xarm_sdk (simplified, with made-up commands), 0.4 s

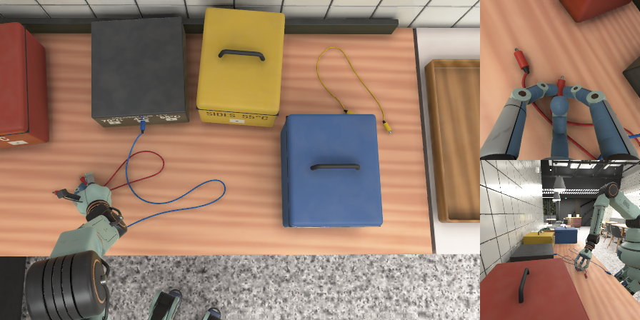R 376 412 10, 29 64 -71, 88 -47 -6, 14, tips 0 -12 143, 6 9 145, 18 -11 95. Base. Camera 414 -34 1192, 17 6 -98, 41 -91 2
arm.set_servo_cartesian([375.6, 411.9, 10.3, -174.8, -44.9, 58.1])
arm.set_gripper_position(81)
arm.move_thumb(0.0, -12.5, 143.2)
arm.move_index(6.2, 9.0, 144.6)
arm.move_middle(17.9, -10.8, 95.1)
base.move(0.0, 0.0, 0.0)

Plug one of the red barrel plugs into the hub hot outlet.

arm.set_servo_cartesian([374.2, 410.0, 0.3, -174.9, -44.3, 58.2])
arm.set_gripper_position(0)
arm.move_thumb(0.0, -7.5, 142.0)
arm.move_index(-2.0, -5.7, 136.6)
arm.move_middle(17.8, -10.8, 95.7)
base.move(-0.1, -0.2, 0.0)
